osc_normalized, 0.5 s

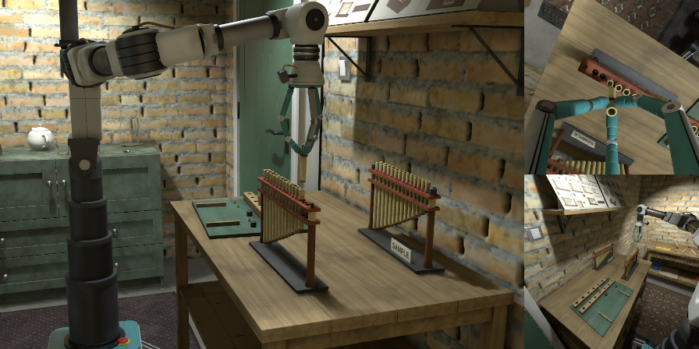R 510 -608 1122, 0 1 -100, -6 100 1, 8, tips 0 -10 199, 9 5 199, -10 6 199. Base. Camera 66 -1854 1333, 26 94 -20, 96 -26 1

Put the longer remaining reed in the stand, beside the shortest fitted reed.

[-0.014, -0.096, -0.164, 0.000, 0.000, 0.000, 1.00, 0.000, 0.000, 0.000, 0.000, 0.000, 0.000, 0.000, 0.000, 0.000, 0.000, 0.000, 0.000]
